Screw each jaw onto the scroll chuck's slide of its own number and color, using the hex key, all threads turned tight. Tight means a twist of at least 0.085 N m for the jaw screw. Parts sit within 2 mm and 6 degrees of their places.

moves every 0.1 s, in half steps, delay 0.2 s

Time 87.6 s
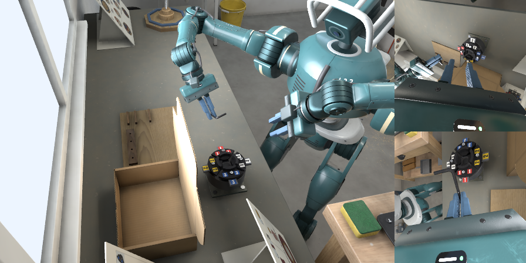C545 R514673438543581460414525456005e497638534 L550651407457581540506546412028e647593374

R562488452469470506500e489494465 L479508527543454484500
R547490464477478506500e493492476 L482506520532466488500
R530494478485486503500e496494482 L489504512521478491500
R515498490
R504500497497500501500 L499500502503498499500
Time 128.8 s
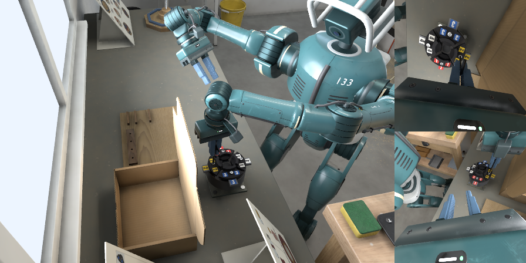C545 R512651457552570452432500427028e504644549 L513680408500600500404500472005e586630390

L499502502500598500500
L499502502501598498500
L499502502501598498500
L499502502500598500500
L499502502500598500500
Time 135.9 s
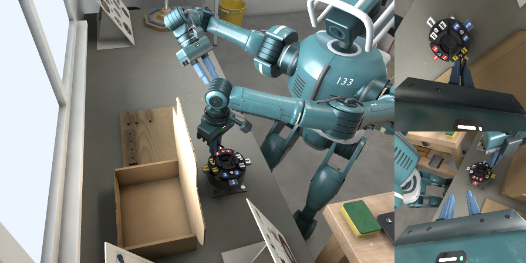C545 R512651457552570452432500427028e504644549 L513678408500600500433500426005e586628391

L500506500500534500500
L500504500500568500500
L500502500501586498500
L500502500501594498500
L500502500500596500500
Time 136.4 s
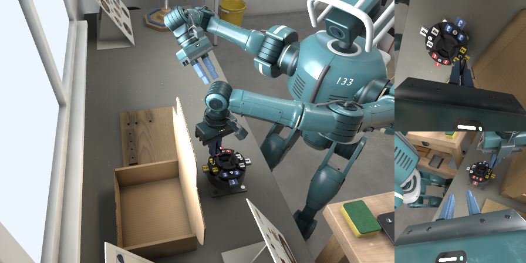C545 R512651457552570452432500427028e504644549 L513680408500600500412500453005e586630390

L500502500500598500500
L500502500500598500500
L500502500500598500500
L499502502499598497500
L499500502499598497500
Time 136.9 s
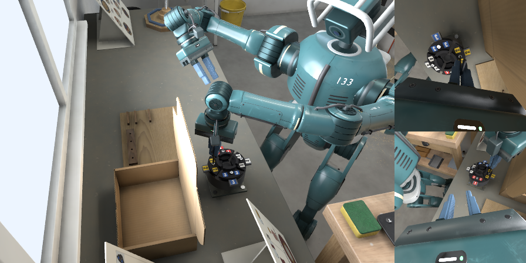C545 R512651457552570452432500427028e504644549 L513680408499600500409499542005e586631390

L499500502500598500500
L502500501502590501500
L500500500500556500500
hold
hold
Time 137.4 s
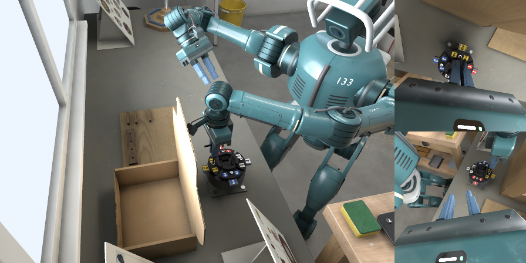C545 R512651457552570452432500427028e504644549 L513680408499600500473500596005e586633389

hold
L500490500502496501500
L500480500500486500500
L500482500500458500500
L499494502500430500500
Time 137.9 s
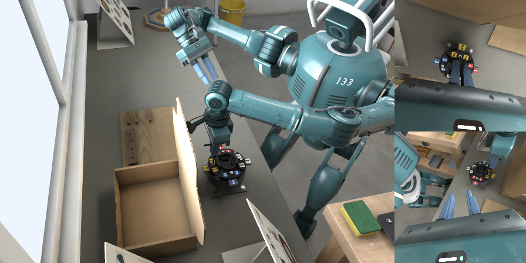C545 R511651457552570452432500427028e504644549 L513679408500600500474500597005e586633390

L500500500500414500500
L500500500500408500500
L501500498499404502500e504488500
L500500500499406502500
L501500498502406501500
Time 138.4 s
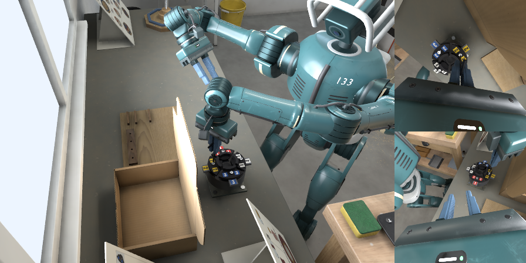C545 R512651457552570452432500427028e504644549 L513678408500600500422500562005e585631391

L500500500502404501500
L500500500500404500500
L500500500500406500500
L500500500499406502500
L501500498499412502500
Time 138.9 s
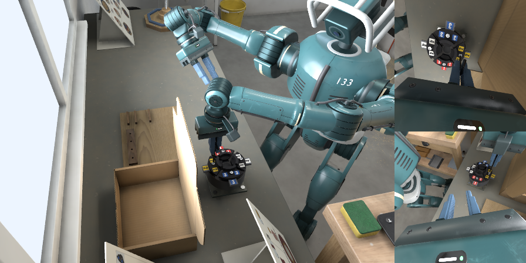C545 R512651457552570452432500427028e504644549 L513678408500600500403500477005e586629391

L501500498500444500500
L500500500
L499500502500498500500
hold
L500500500
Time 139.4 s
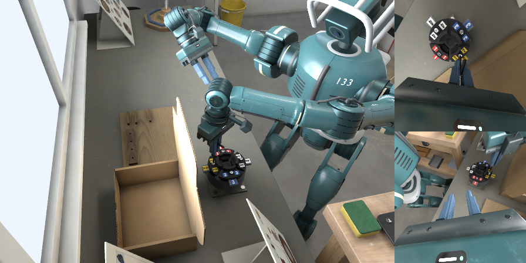C545 R512651457552570452432500427028e504644549 L513678408500600500433500426005e586628391

L500506500
L500512500
L500514500
L500512500500504500500
L500508500500534500500
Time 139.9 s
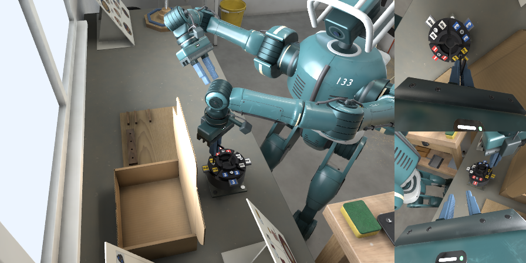C545 R512651457552570452432500427028e504644549 L513679408500600500433500426005e586628391

L500502500500568500500
L500502500501586498500
L500502500501594498500
L499502502500598500500
L499502502500598500500
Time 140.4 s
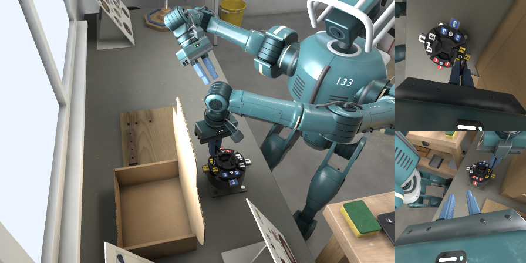C545 R512651457552570452432500427028e504644549 L513680408500600500405500469005e586630390

L499502502500598500500
L499502502501598498500
L499502502501598498500
L499502502500598500500
L501502503500598500500
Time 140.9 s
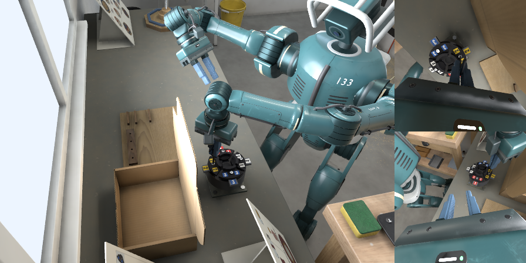C545 R512651457552570452432500427028e504644549 L513680408500600500414500550005e586632390

L499502502501590498500
L499502502501556498500
L501502503502518501500
hold
hold
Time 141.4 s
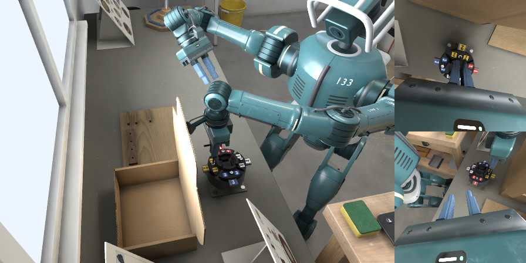C545 R512651457552570452432500427028e504644549 L513680408500600499476501597005e585633390

L499490502501496498500
L499480502501486498500
L499482502502458501500
L501494498499430502500
L499500497500414500500e504488502
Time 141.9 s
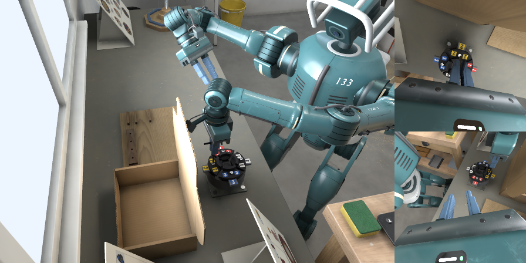C545 R511651457552570452432500427028e504644549 L513678409500600500468500595005e585632391

L498500499500406500500
L500498500500406500500
L501500498499406502500
L501500498499406502500
L501500498500406500500
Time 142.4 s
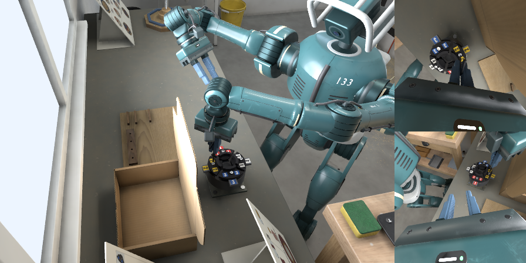C545 R512651457552570452432500427028e504644549 L512678408500600500408500539005e586630391

L500500500500406500500
L500500500500404500500
L500500500499404502500
L501500498499410502500
L501500498500446500500
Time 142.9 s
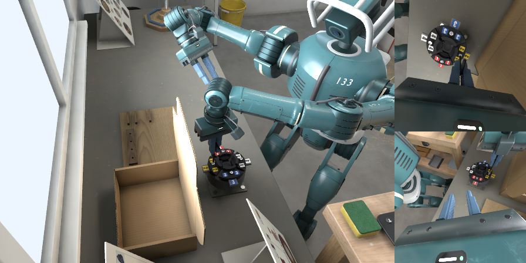C545 R512651457552570452432500427028e504644549 L513678408500600500408500461005e586629391

hold
L499500502500498500500
hold
hold
L500506500
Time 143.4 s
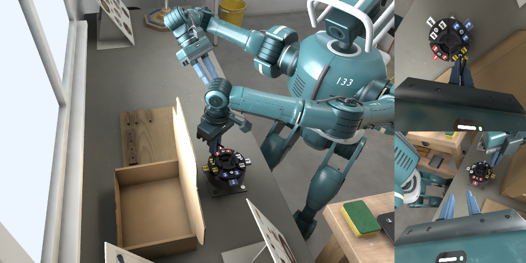C545 R512651457552570452432500427028e504644549 L513678408500600500433500426005e586628391

L502512501
L500512500
L500510500500504500500
L500508500500534500500
L500504500500568500500
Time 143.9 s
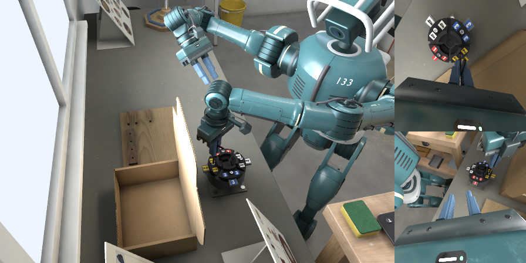C545 R512651457552570452432500427028e504644549 L513680408500600500433500426005e586629391

L500502500501586498500
L500502500501594498500
L499502502501598498500
L499502502500598500500
L499502502500596500500
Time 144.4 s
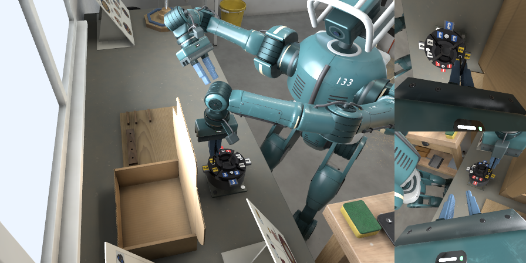C545 R512651457552570452432500427028e504644549 L513680408500600500401500488005e586630390

L499502502501596498500
L499502502501596498500
L501502503503596499500
L501502503503596499500
L501502503500590500500
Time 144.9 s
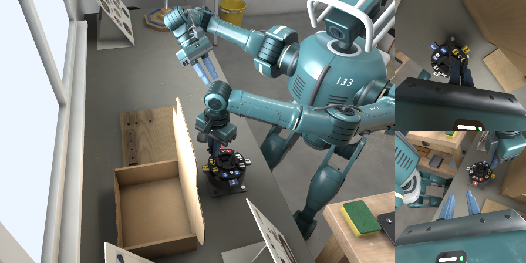C545 R512651457552570452432500427028e504644549 L513680408500600499431501572005e585632390

L501502503500556500500
L499502502503520499500
hold
L501502503500500500500
L501502503500500500500
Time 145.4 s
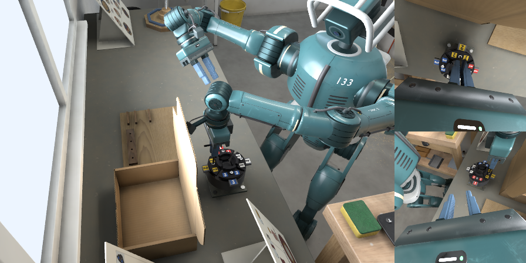C545 R512651457552570452432500427028e504644549 L513680408500600500476500597005e586633390

L499500502
L499490502503494499500
L501480503502486501500
L501482503500460500500
L499494497500430500500
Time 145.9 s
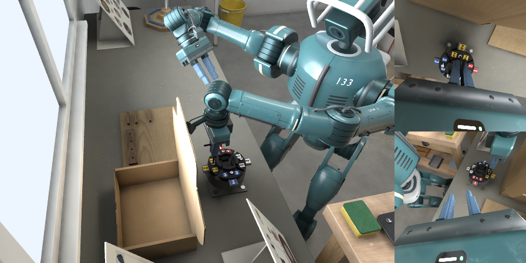C545 R511651457552570452432500427028e504644549 L513679409500600500474500596005e585633390

L499500497500412500500
L499500497499408502500e504488500
L500500500499406502500
L501500498500404500500
L499500497500406500500
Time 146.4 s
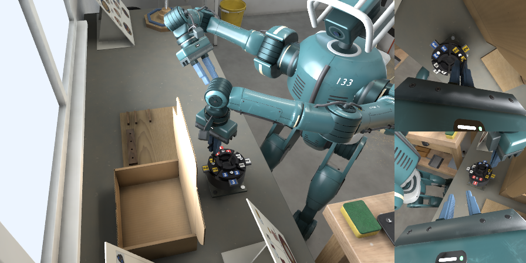C545 R512651457552570452432500427028e504644549 L512678408500600500422500563005e586631391

L500500500500406500500
L500500500499404502500
L501500498499406502500
L503500499500404500500
L502500501500412500500
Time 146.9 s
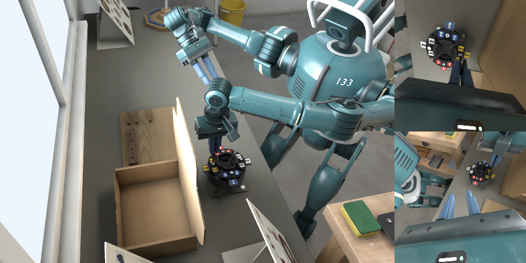C545 R512651457552570452432500427028e504644549 L513678408500600500403500477005e586629391

L500498500500446500500
L500498500500480500500
hold
hold
L499506502
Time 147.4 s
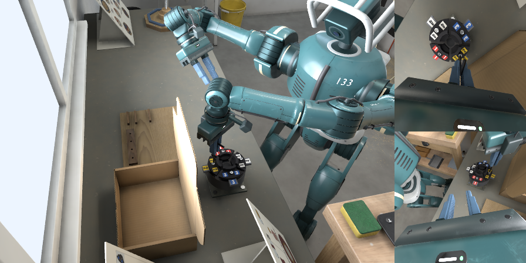C545 R512651457552570452432500427028e504644549 L513678408500600500433500425005e586628391

L499512502
L500514500
L498512499500506500500
L500508500500536500500
L500504500500568500500
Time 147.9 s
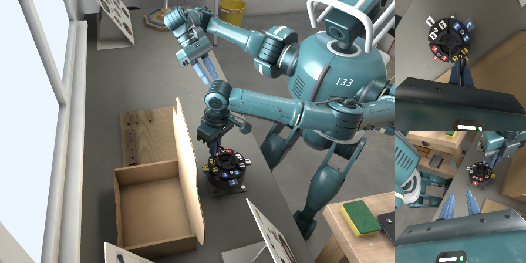C545 R512651457552570452432500427028e504644549 L513680408500600500433500426005e586629391

L500502500501586498500
L500502500501594498500
L500502500500596500500
L500502500500596500500
L499502502501598498500
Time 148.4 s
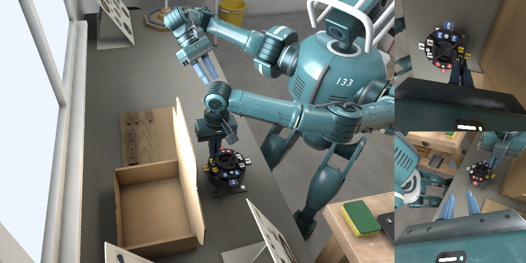C545 R512651457552570452432500427028e504644549 L513681408500600500401500488005e586631391

L499502502501596498500
L499502502501598498500
L499502502500598500500
L501502503500596500500
L501502503503592499500
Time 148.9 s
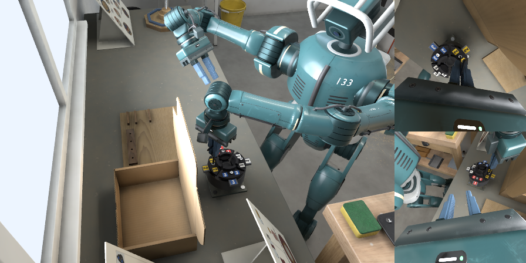C545 R512651457552570452432500427028e504644549 L513681408500600500431500572005e585632390

L499502502503556499500
L499502502501520498500
hold
hold
L501490503502494501500
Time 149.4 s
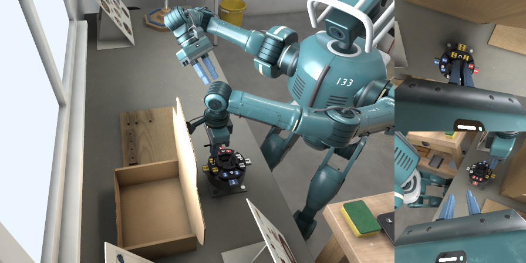C545 R512651457552570452432500427028e504644549 L513681408500600500477501597005e585633390

L501482503502486501500
L500482500502460501500
L499494497500430500500
L499500497500412500500e501488503
L500500500499408502500
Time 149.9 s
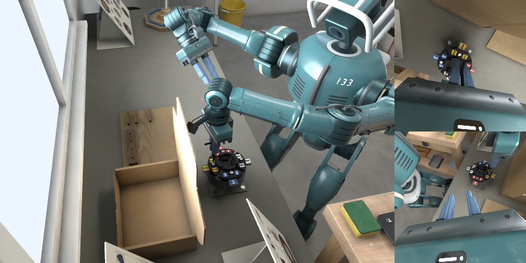C545 R512650457552570452432500427028e504644549 L513678408500600500456500590005e585632390

L500498500499406502500
L500500500500404500500
L500500500500404500500
L500500500500406500500
L501500498499404502500
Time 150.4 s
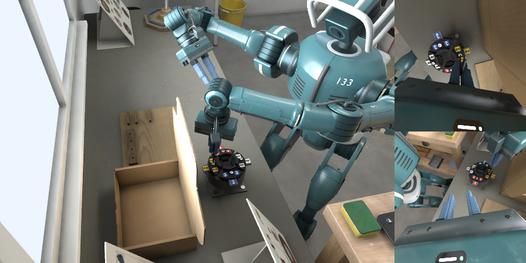C545 R512651457552570452432500427028e504644549 L513678408500600500403500523005e586630391

L501500498499406502500
L501500498500406500500
L500500500500412500500
L500500500500444500500
hold
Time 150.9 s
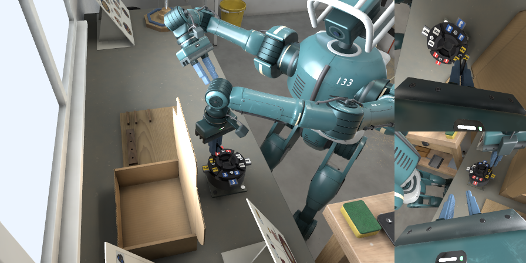C545 R512651457552570452432500427028e504644549 L513678408500600500422500438005e586628391

hold
L500498500500500500500
L500500500
L499506502
L499512502
L500514500
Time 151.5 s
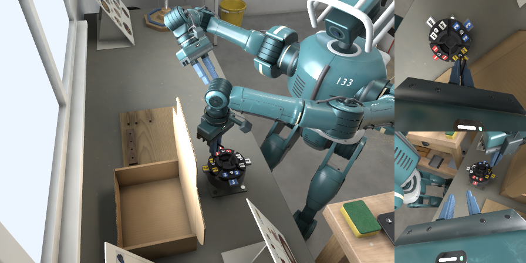C545 R512651457552570452432500427028e504644549 L513678408500600500433500426005e586628391

L500512500500506500500
L500506500500534500500
L500502500500566500500
L500500500500586500500
L500502500501594498500
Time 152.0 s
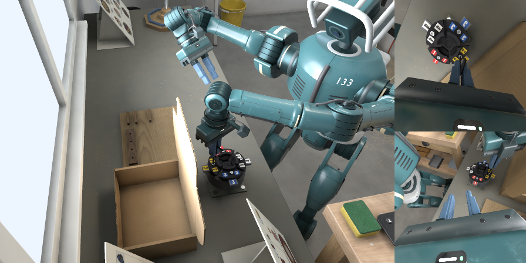C545 R512651457552570452432500427028e504644549 L513681408500600500420500440005e586629391

L500502500501596498500
L500502500500596500500
L500500500500596500500
L500500500501596498500
L499500502501598498500
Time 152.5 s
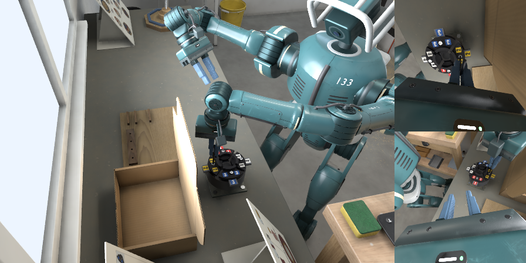C545 R512651457552570452432500427028e504644549 L513681408500600500403500524005e586631390

L499500502500598500500
L499500502500598500500
L499500502500592500500
L499500502500556500500
hold
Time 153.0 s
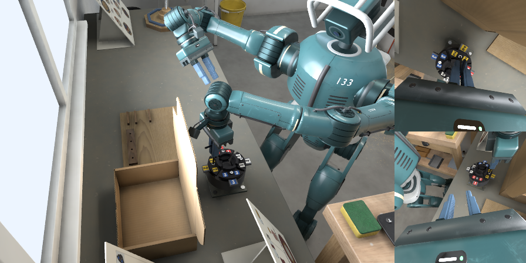C545 R512651457552570452432500427028e504644549 L513681408500600500453500588005e585633390

hold
L500500500502500501500
hold
hold
L499490502500496500500
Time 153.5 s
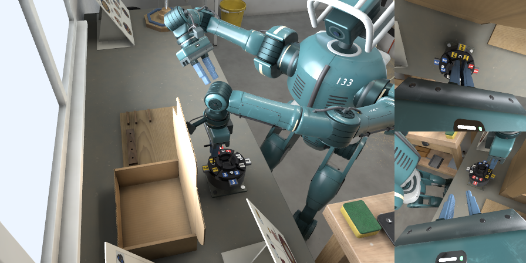C545 R512651457552570452432500427028e504644549 L513681408500600500476500597005e585633390

L499480502500486500500
L499484502500458500500
L501494498500430500500
L501500498500414500500e504488500
L501500498499408502500
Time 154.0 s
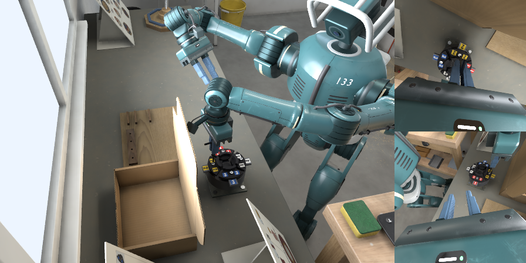C545 R512651457552570452432500427028e504644549 L513678409500600500455500589005e585632391

L500500500499404502500
L500500500502404501500
L499500497502404501500
L499500497500404500500
L500500500500406500500
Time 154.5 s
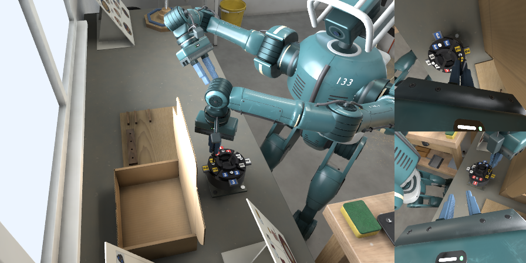C545 R512651457552570452432500427028e504644549 L513678408500600500402500522005e586630391

L502500501500406500500
L502500501500406500500
L500500500500412500500
L500500500499446502500
hold
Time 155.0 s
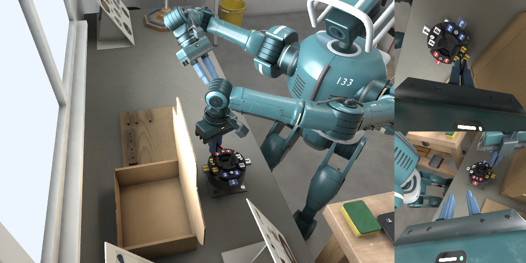C545 R512651457552570452432500427028e504644549 L513678408500600500422500437005e586628391

L500498500500496500500
hold
L500500500
hold
L500506500
L499512502
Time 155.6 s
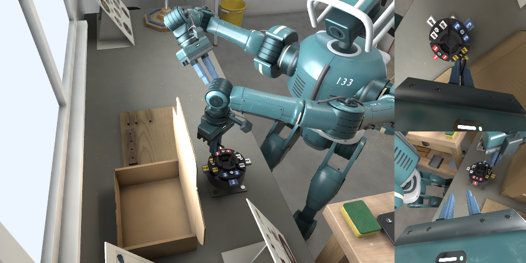C545 R512651457552570452432500427028e504644549 L513678408500600500434500425005e586628391

L500514500
L500512500500506500500
L500508500500536500500
L499504502500568500500
L499502502501588498500
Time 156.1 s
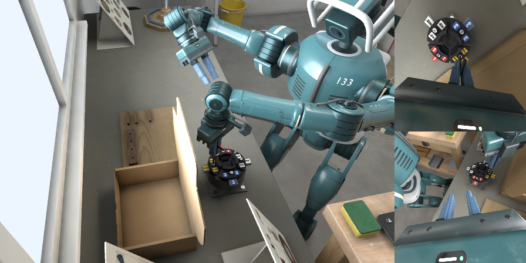C545 R512651457552570452432500427028e504644549 L513680408499600500432500427005e586629390

L499502502501596498500
L499502502500598500500
L499502502500598500500
L499502502501598498500
L499502502501596498500
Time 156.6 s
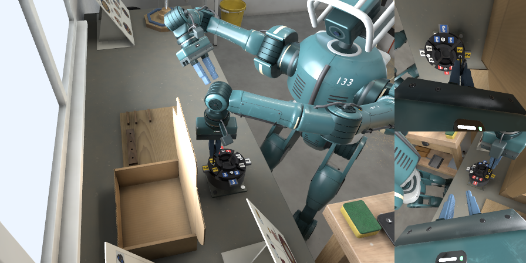C545 R512651457552570452432500427028e504644549 L513681408500600500400500506005e586631390

L499502502502596501500
L499502502502598501500
L499502502501598498500
L499502502501590498500
L499502502500556500500
